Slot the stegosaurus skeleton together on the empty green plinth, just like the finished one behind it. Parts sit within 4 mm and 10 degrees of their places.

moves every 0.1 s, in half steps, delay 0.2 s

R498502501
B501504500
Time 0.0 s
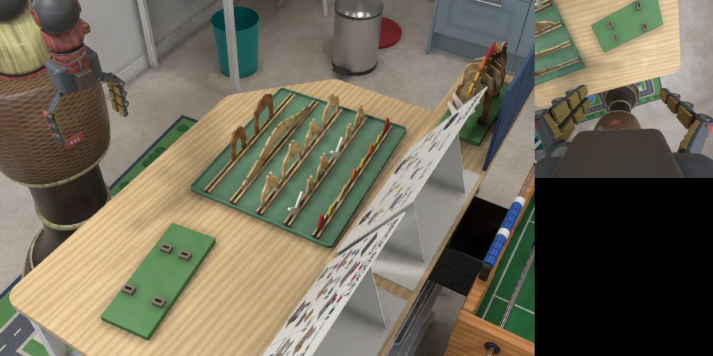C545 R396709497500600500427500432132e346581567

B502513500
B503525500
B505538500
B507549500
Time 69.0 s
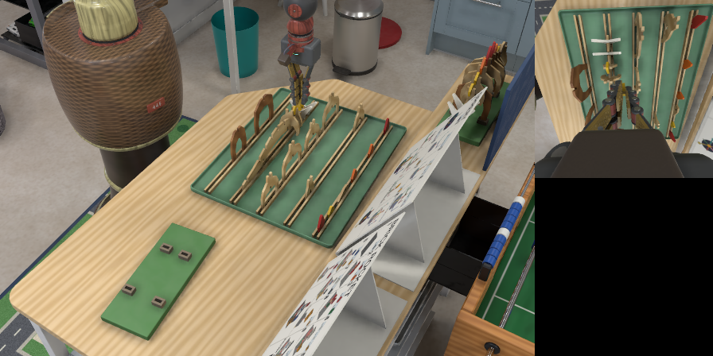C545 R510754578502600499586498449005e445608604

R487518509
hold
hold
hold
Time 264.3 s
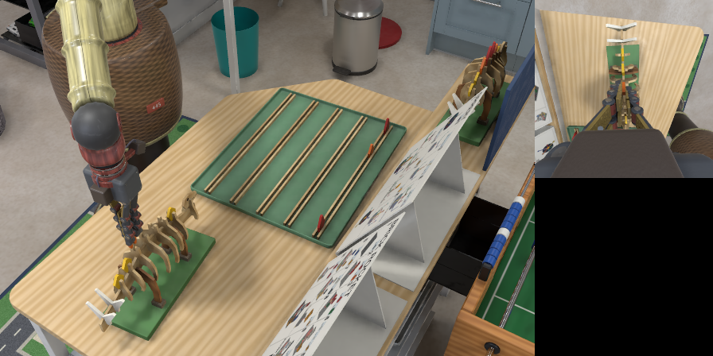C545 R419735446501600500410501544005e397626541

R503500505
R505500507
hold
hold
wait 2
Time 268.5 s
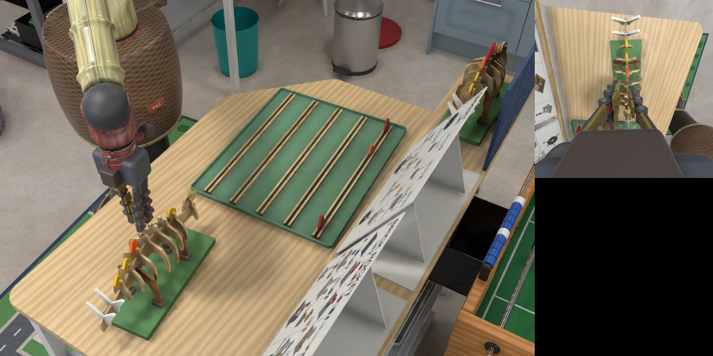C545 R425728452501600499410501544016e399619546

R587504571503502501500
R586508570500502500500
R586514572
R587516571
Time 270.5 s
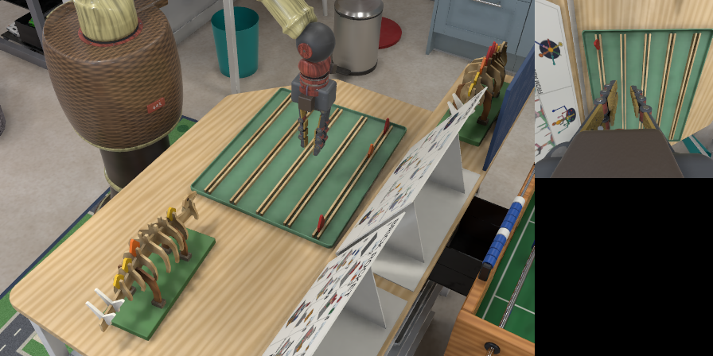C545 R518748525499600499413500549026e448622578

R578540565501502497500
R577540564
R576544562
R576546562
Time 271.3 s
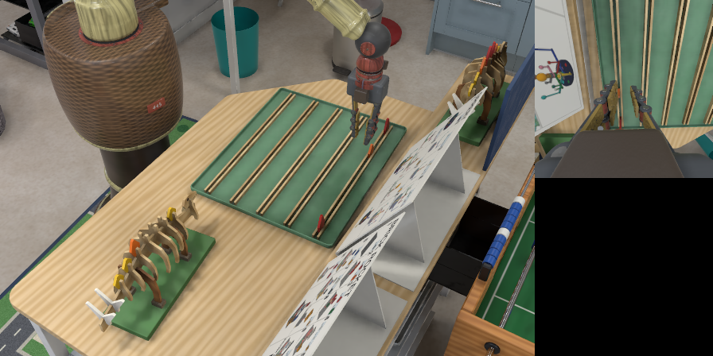C545 R553766552499600499414500550026e470644590

R508518509
hold
hold
hold
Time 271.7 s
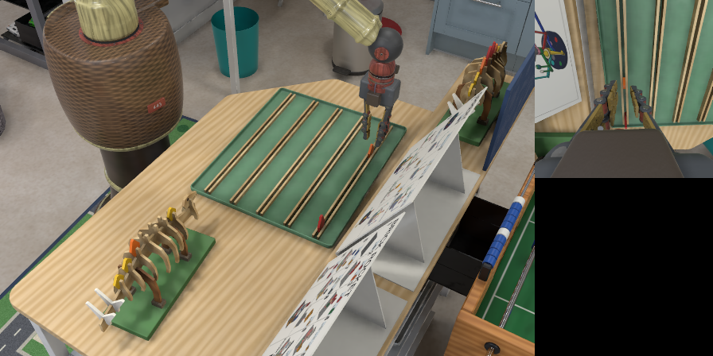C545 R560773558499600499414500551026e475653592

hold
R496500498
R493500497
hold
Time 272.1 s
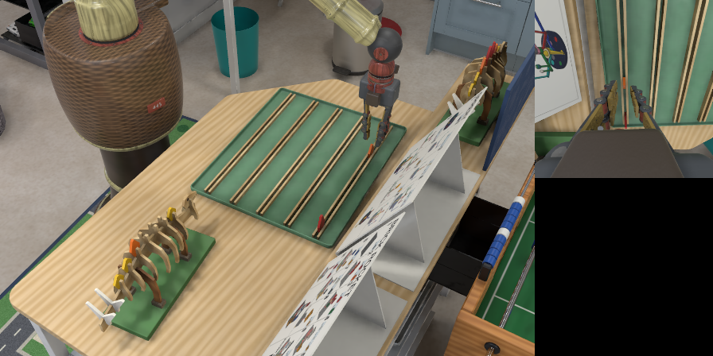C545 R560773558500600499414500551026e474653592

hold
R497500499
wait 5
R497510502
R497520502502502499500
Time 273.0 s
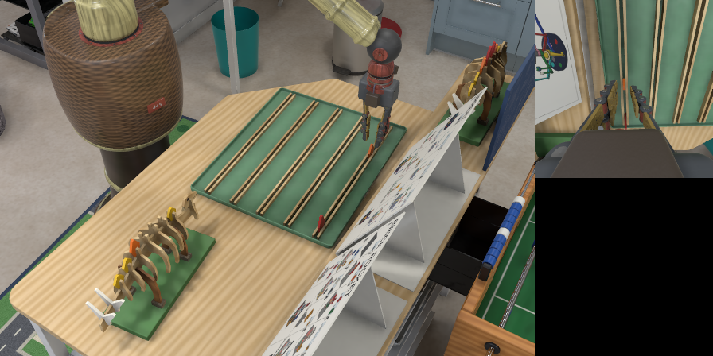C545 R559773557500600499414501551026e474653592

R497532502
R497534499
R497530499
R497522499
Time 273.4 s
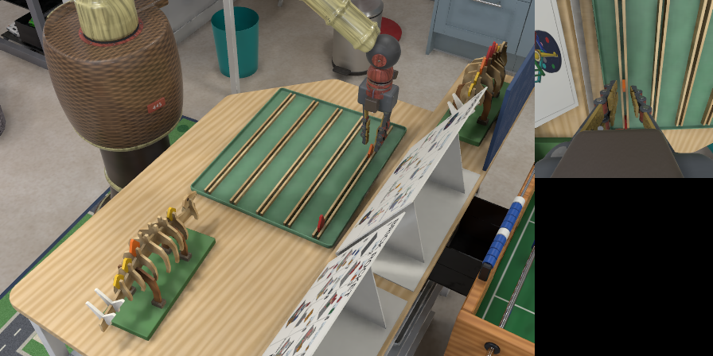C545 R559778557500600500414500551026e475655592

hold
hold
R498500501500500500474
hold
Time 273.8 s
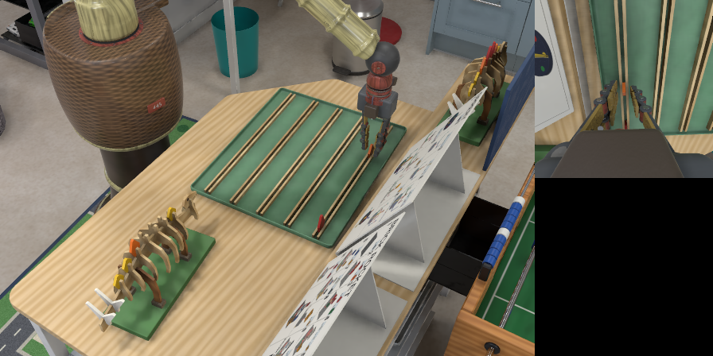C545 R559782557500600500414500551026e476659591

hold
hold
hold
hold
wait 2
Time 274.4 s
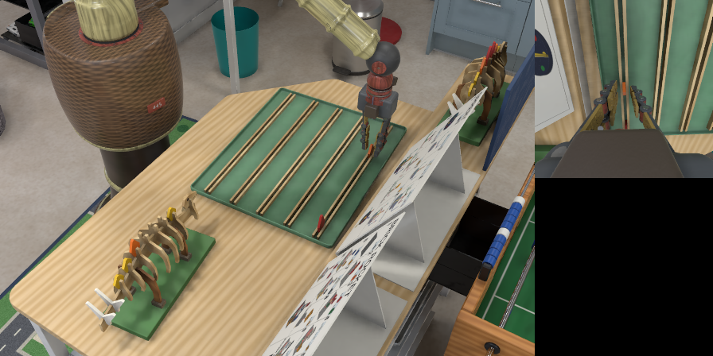C545 R559782557500600500414500551026e476659591

hold
hold
hold
hold
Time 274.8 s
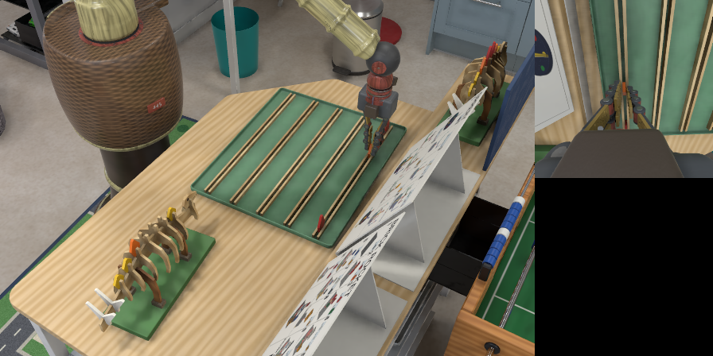C545 R559782557500600500414500551006e476659591

hold
hold
hold
hold
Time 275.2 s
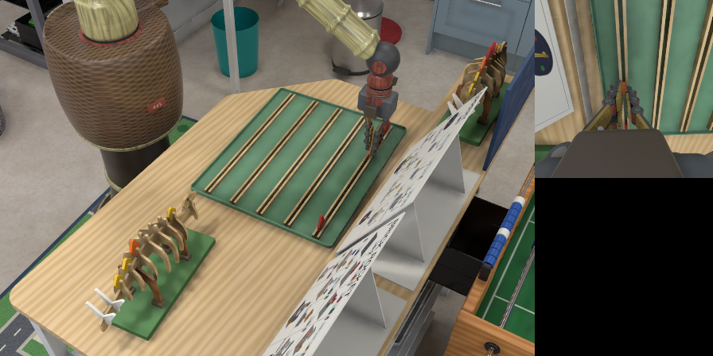C545 R559782557500600500414500551005e476659591

R496480501
R492460498
R475442485
R454440471500498500500
R434444456
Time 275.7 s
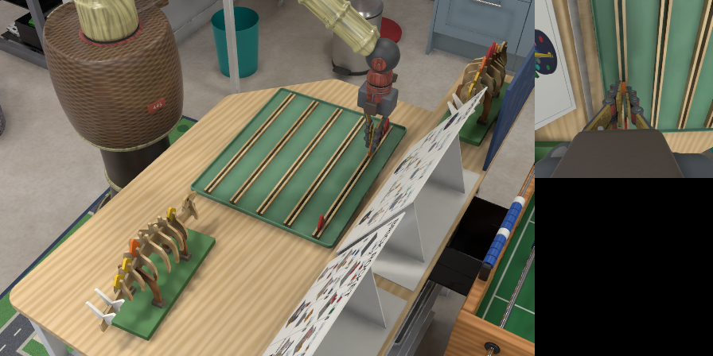C545 R559778557500600500414501551005e475655591

R418452447501498502500
R413460443501498502500
R413464443
R411466444
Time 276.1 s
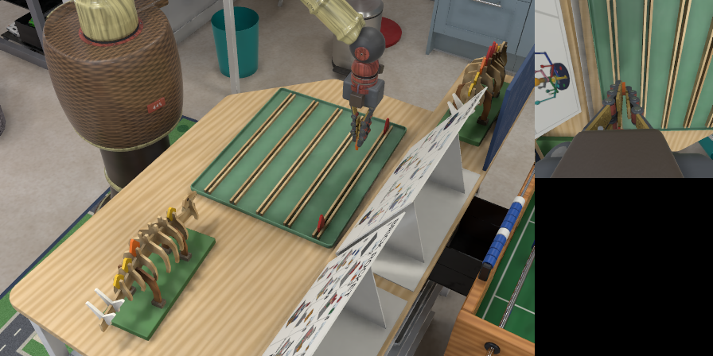C545 R546766549501600500414501550005e466641588

R413468443498498501500
R411468444
R410470443501498502500
R412470442
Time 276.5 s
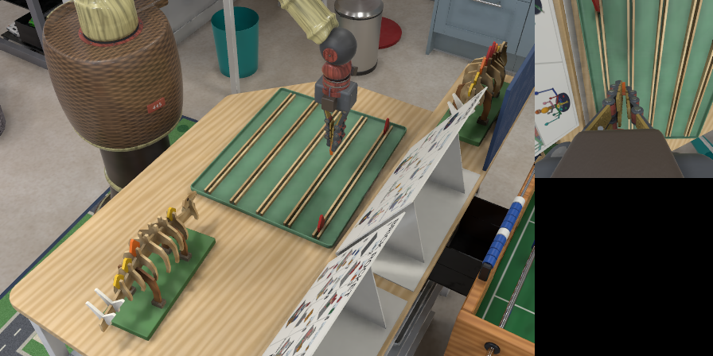C545 R528759536501600500413501549005e455629582

R412474442
R410474443498498501500
R409474441
R409474441
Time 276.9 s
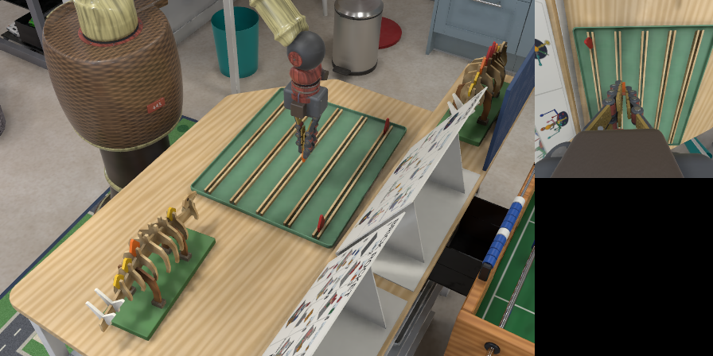C545 R510752524501600500413501549005e444621577

R412476442501498502500
R412478442
R410478443
R410480443
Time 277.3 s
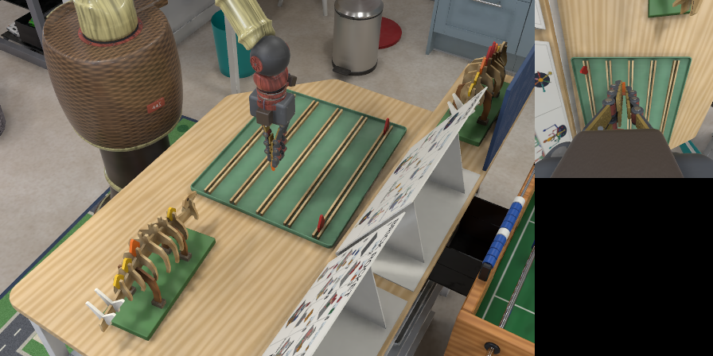C545 R491747511501600500412501547005e432615572

R412480442498498501500
R411480440
R409482441
R410482443
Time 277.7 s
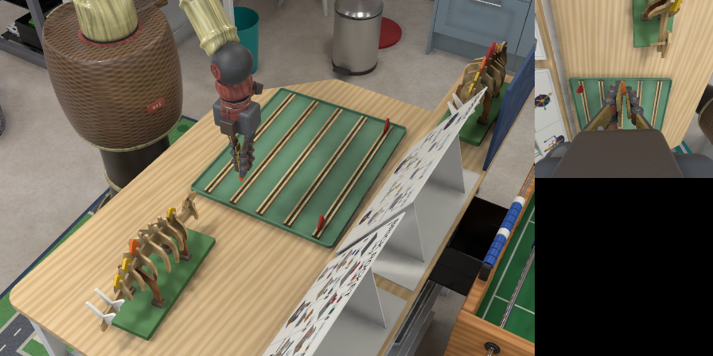C545 R472742498501600500412501547005e422612567

R410484443500498500500
R412486442
R412490442498498501500
R414496445
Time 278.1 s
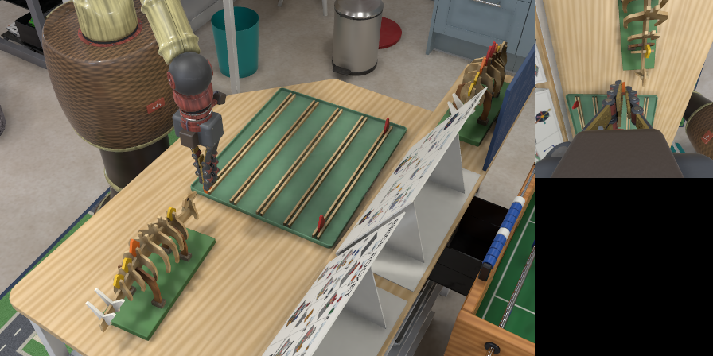C545 R452738485501600500411501546005e412610562

R420502450498498501500
R441510463
R464516479
R486514493
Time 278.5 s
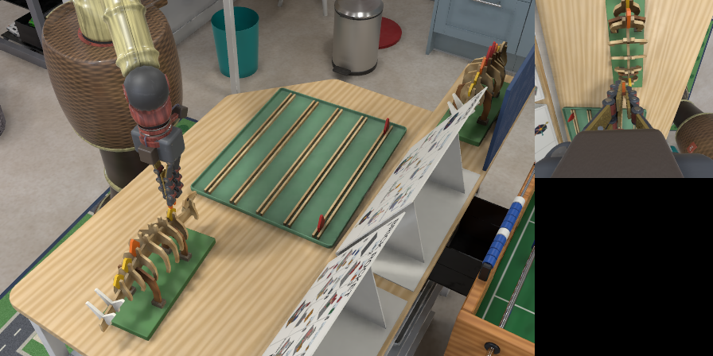C545 R434737472501600500411501545005e403612556

hold
hold
hold
hold
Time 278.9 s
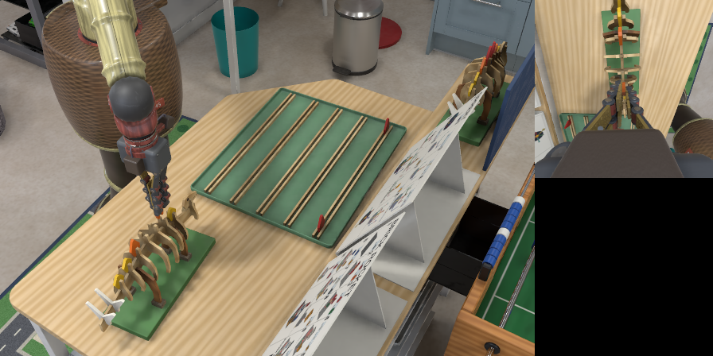C545 R429739469501600500410501544005e402614554

hold
R502500503
hold
R502500503
hold
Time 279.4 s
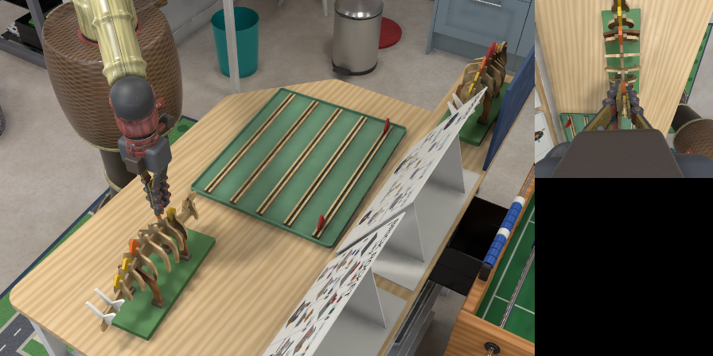C545 R430739469501600499410501544005e402614554

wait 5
R499502503
R499508503
R499512503
R499512503
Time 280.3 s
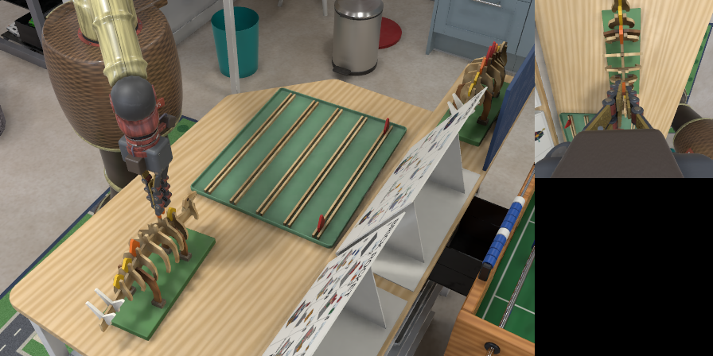C545 R430739470501600499410501544005e402614554

R499510503500498500500
R501510504
R499512503
R499512503
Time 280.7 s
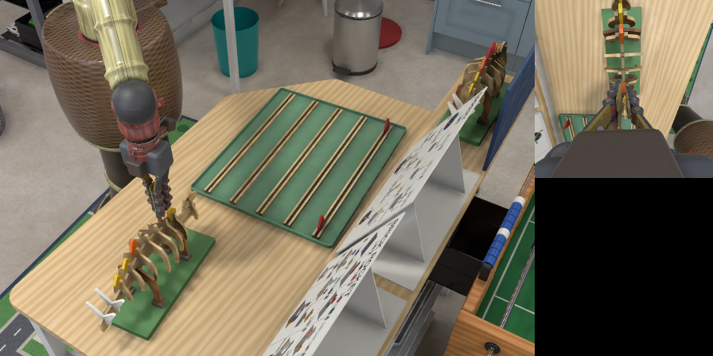C545 R430742469501600500410501544005e402615553

R498514504
R498514504
R499514503
R499514503
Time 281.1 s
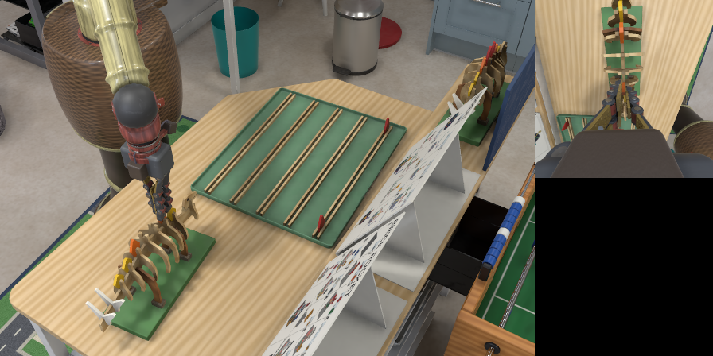C545 R430744470501600500410501544005e402616552

R498518504
R498520504
R499514503
hold
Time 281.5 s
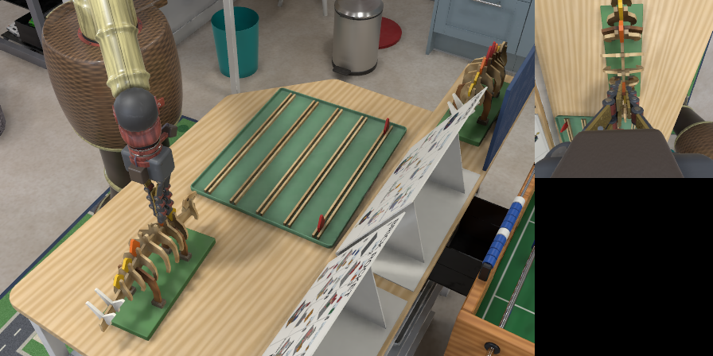C545 R430746470501600500410501544005e403617552

hold
R498504504
R498502504500500500510
hold
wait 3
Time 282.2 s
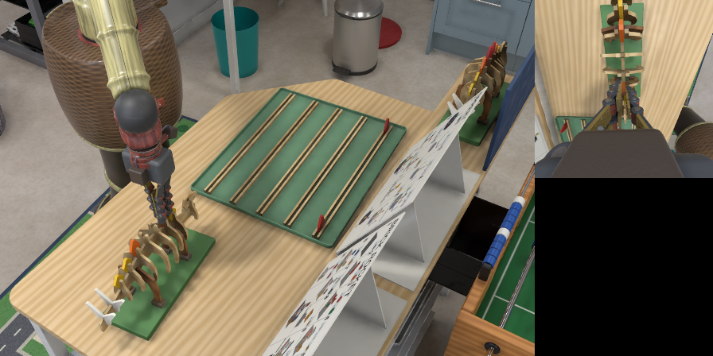C545 R430747469501600500410501544005e403618551

hold
hold
hold
R499482503
R501462502
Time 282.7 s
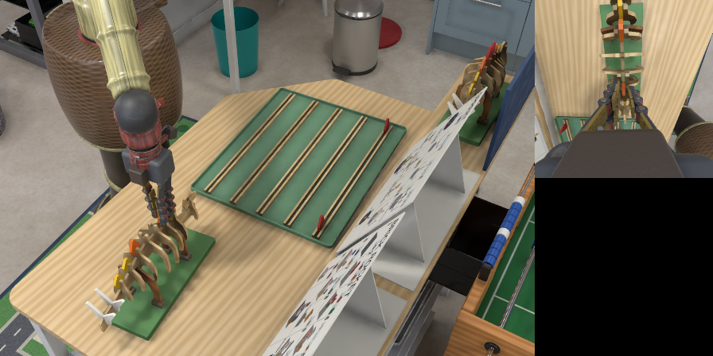C545 R430747470501600500410501544016e403618551

R509434503
R521422510500502500500
R551430514
R577456520501502502510
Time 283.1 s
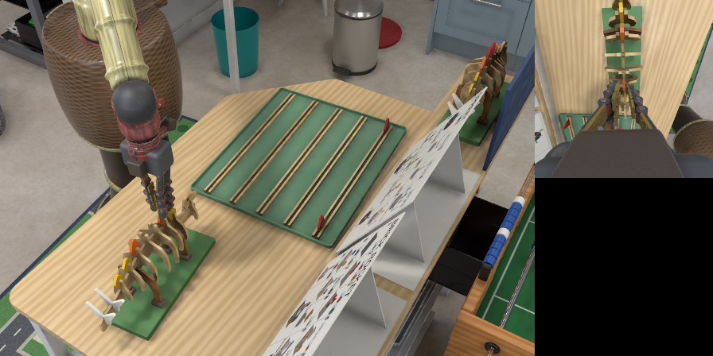C545 R431739470501600500410501544016e402614554

R596486524501504502500
R602506525
R600520529
R597526528499502498500
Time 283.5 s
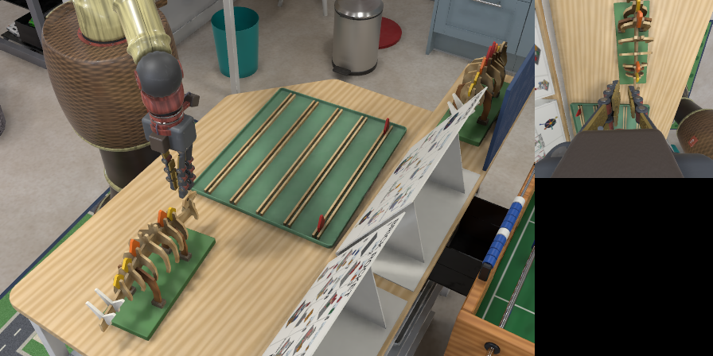C545 R446729473500600500411500546016e408611558

R596532527
R595536525499502498500
R593542526502502499500
R592546525
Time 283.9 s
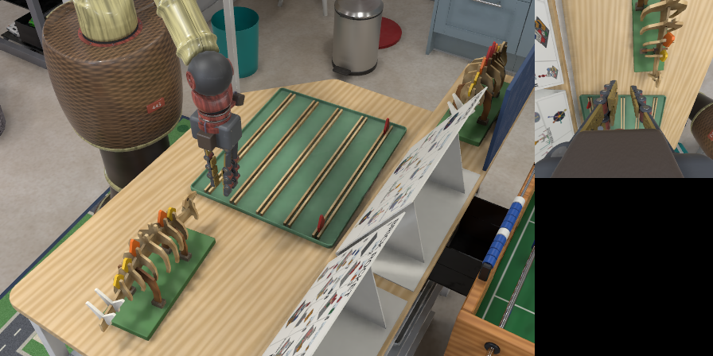C545 R467734479500600499412500547026e420616559

R589548524499502498500
R586550523
R586552523499502498500
R585556522499502498500
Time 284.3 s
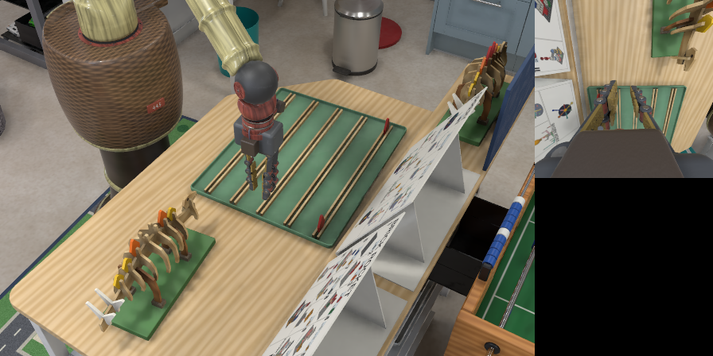C545 R487743484499600500412499548026e432625558

R583558523499502498500
R580560521499502498500
R571564519499504498500
R560562517
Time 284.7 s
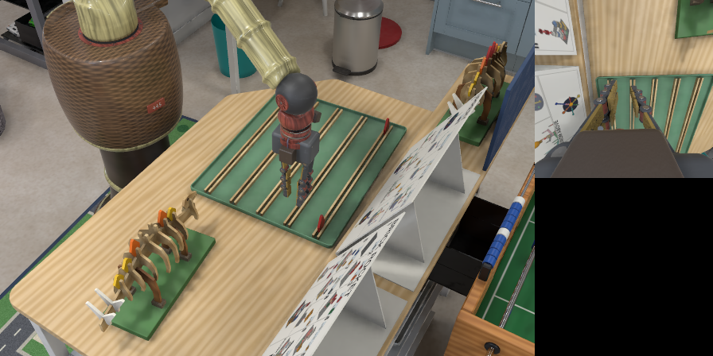C545 R506755489499600500413499550026e443638558

R540552512
R522538507
R506518501
R498506501
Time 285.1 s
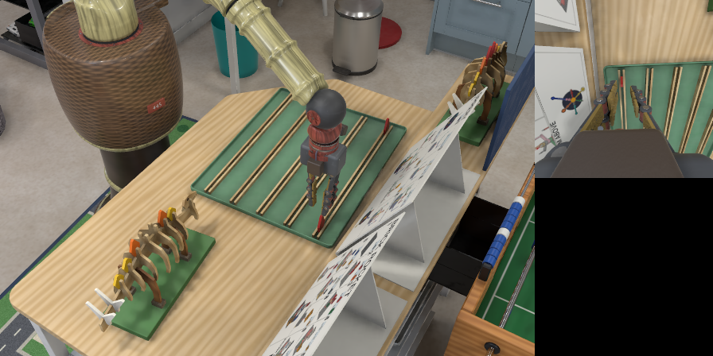C545 R520768492499600500414499551026e452652558

hold
hold
hold
hold
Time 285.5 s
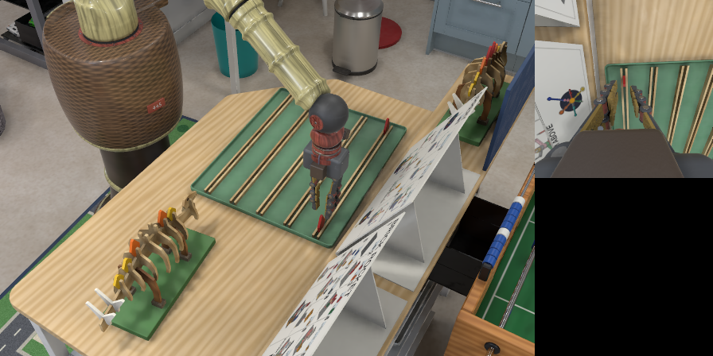C545 R521770492500600500414500551026e453654558

R496500501
R494500499
R494500499
hold
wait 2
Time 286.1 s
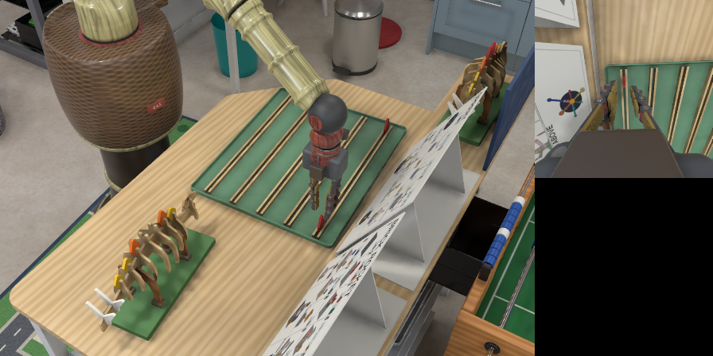C545 R521770492500600500414500551026e453654558

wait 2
R496512501
R496524501
R496538501
R498540501
R498538501
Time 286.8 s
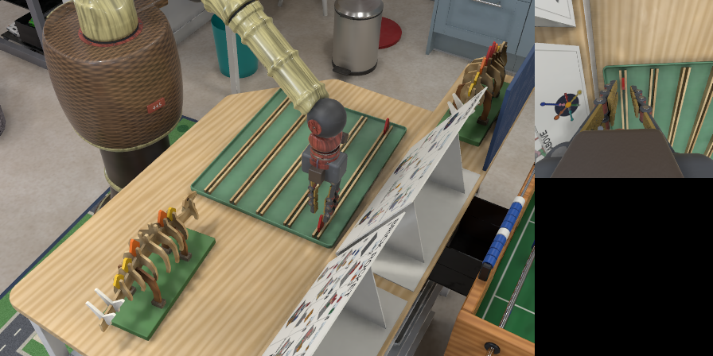C545 R520774492500600500414500551026e453656557

R498526501
R496512501
R497504502
hold
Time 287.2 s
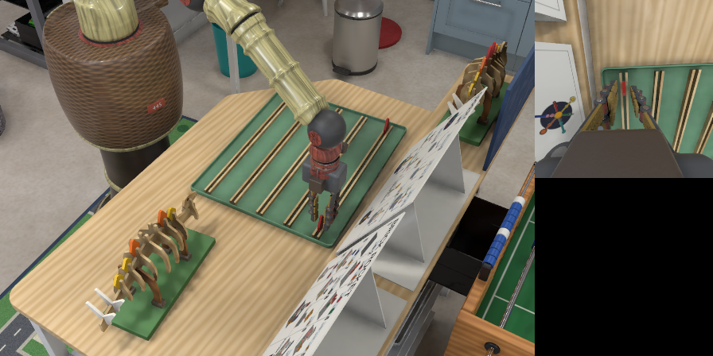C545 R520780492500600500414500551026e454661557

R498500501499500498474
hold
hold
hold
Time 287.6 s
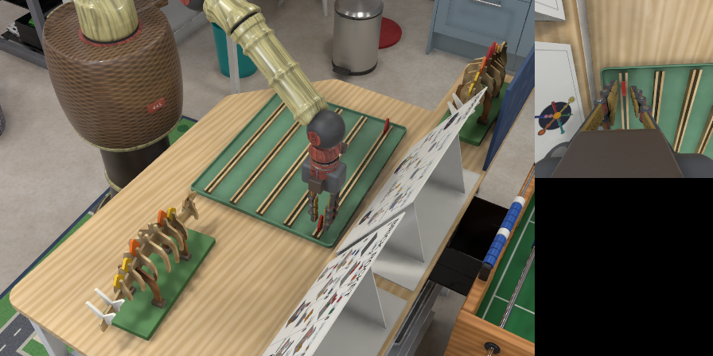C545 R520781492500600499414501551026e454661557

hold
hold
hold
hold
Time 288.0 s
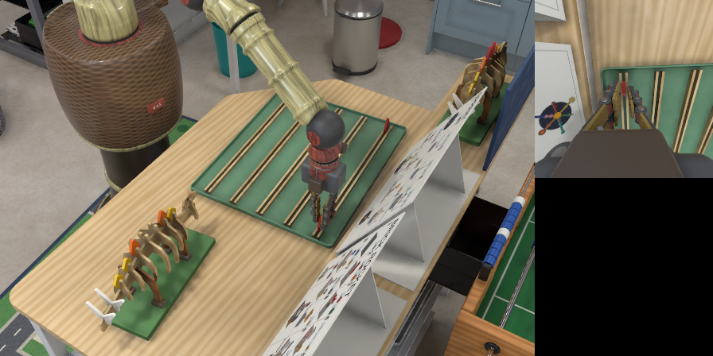C545 R520781492500600499414501551010e454661557

hold
hold
hold
hold
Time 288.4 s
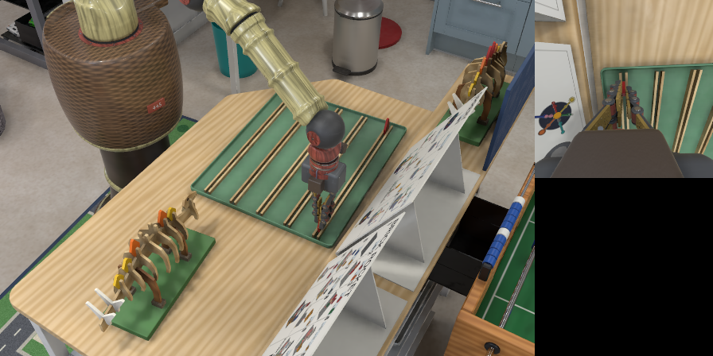C545 R520781492500600499414501551005e454661557

R498482501
R494462499
R479440495
R459430489
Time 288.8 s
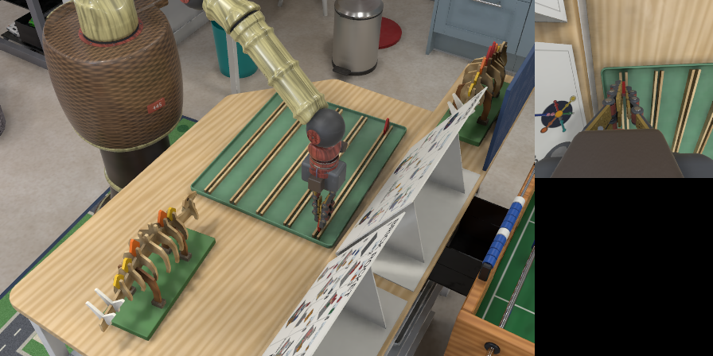C545 R520778492501600499414501551005e453660557

R438428484503498501500
R423436480
R414444474501498502500
R412446473
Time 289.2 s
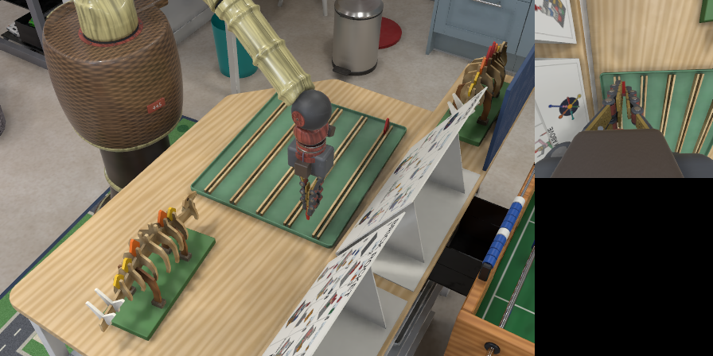C545 R511764489501600499414501550005e448647557

R412450473501498502500
R410452474501496502500
R409454473
R409454473
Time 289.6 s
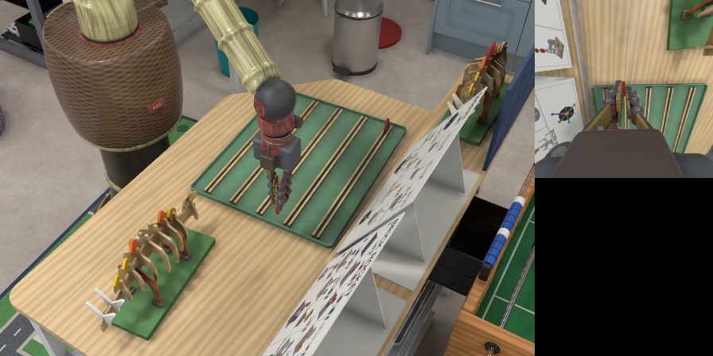C545 R492752483501600500413501549005e437633556

R407456474500498500500
R407460474
R406460472501498502500
R406464472
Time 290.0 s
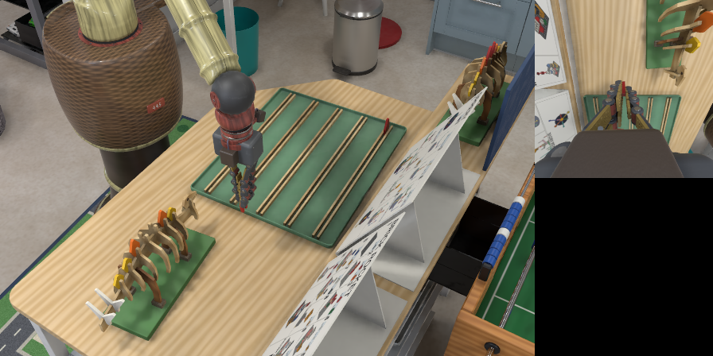C545 R473743477501600499412501547005e425624555

R405466470501498502500
R404468473
R403470472498498501500
R403476472498498501500
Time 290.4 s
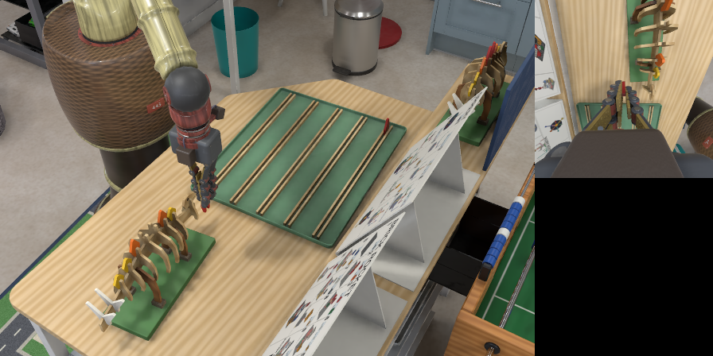C545 R452735470501600500411501546005e414617554

R407488474500496500500
R417502477
R443516483
R470524491
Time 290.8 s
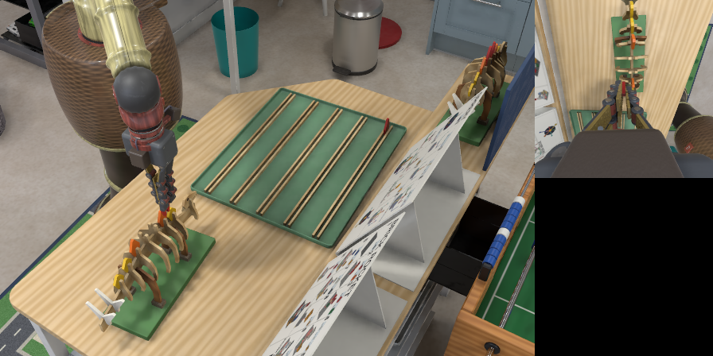C545 R432731464501600500410501544005e403614553

R490518500
R497506502
R501498504498500501500
hold
